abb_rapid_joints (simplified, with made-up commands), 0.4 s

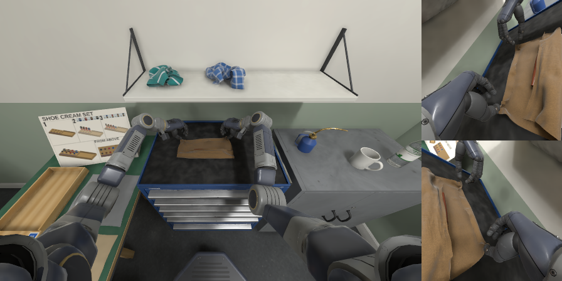R joints -8 48 15 58 27 -72 -55, 677 -83 1014, 19 15 -97, 65 72 24, 19, tips 15 30 124, 21 64 126, 4 64 125, -13 65 122, -28 67 109. L joints 30 54 -47 59 69 -59 -44, 670 155 1014, 19 -15 -97, -65 72 -24, 19, tips 15 -30 124, 21 -64 125, 4 -64 125, -12 -65 122, -28 -67 109. Torso joints 686. Base. Head 0 46. Camera 116 1 1549, 70 0 -72, 0 -100 0
T_ROB_R: MoveAbsJ [-7.9,48.2,15.0,58.4,27.5,-71.9,-54.8], v10, fine, tool0;
T_ROB_R: g_MoveTo 19.4;
T_ROB_R: Set_thumb [14.7,29.7,124.2];
T_ROB_R: Set_index [21.0,64.1,125.5];
T_ROB_R: Set_middle [4.1,64.2,125.3];
T_ROB_R: Set_ring [-12.6,64.7,121.7];
T_ROB_R: Set_little [-27.9,66.8,109.2];
T_ROB_L: MoveAbsJ [29.9,54.5,-47.5,59.5,68.8,-58.9,-44.4], v10, fine, tool0;
T_ROB_L: g_MoveTo 19.2;
T_ROB_L: Set_thumb [15.0,-29.8,124.5];
T_ROB_L: Set_index [21.2,-63.8,125.4];
T_ROB_L: Set_middle [4.0,-64.2,125.2];
T_ROB_L: Set_ring [-12.5,-64.9,121.7];
T_ROB_L: Set_little [-28.0,-66.6,109.2];
Set_torso [686.4];
Set_base [0.0,0.0,0.0];
Set_head [0.1,45.7];

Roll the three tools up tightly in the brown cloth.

T_ROB_R: MoveAbsJ [-4.4,53.9,13.6,48.0,33.8,-77.3,-70.1], v150, fine, tool0;
T_ROB_R: g_MoveTo 19.6;
T_ROB_R: Set_thumb [14.7,29.3,124.7];
T_ROB_R: Set_index [21.0,64.2,125.3];
T_ROB_R: Set_middle [4.1,64.3,125.4];
T_ROB_R: Set_ring [-12.7,64.6,121.8];
T_ROB_R: Set_little [-27.9,66.6,109.1];
T_ROB_L: MoveAbsJ [26.3,58.8,-44.8,48.7,78.5,-65.9,-64.4], v150, fine, tool0;
T_ROB_L: g_MoveTo 19.5;
T_ROB_L: Set_thumb [15.1,-29.5,124.5];
T_ROB_L: Set_index [21.5,-64.1,125.6];
T_ROB_L: Set_middle [4.0,-64.0,125.7];
T_ROB_L: Set_ring [-12.5,-65.2,121.7];
T_ROB_L: Set_little [-27.9,-66.4,109.2];
Set_base [-0.1,0.0,0.0];
